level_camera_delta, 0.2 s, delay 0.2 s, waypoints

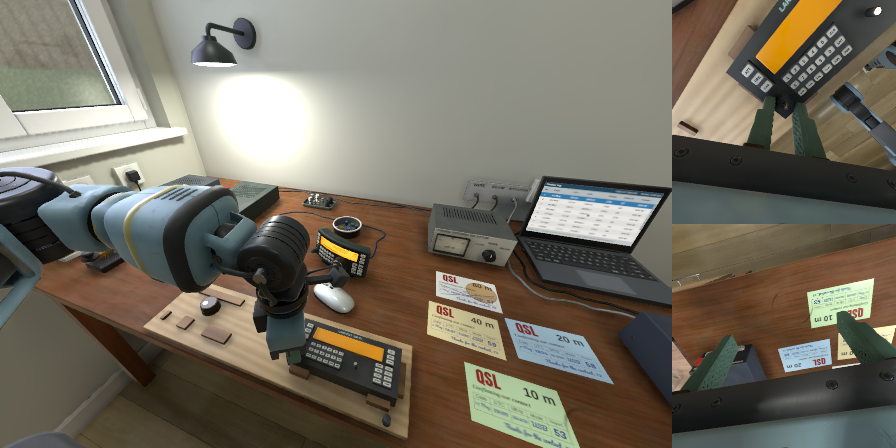R 381 244 55, 0 100 0, -95 0 31, 110. L -72 382 212, 0 100 0, 19 0 -98, 21. Base. Camera 438, 0 53 85, 100 0 0

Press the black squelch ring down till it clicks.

R500500500 L504491501501499501500 B500500500
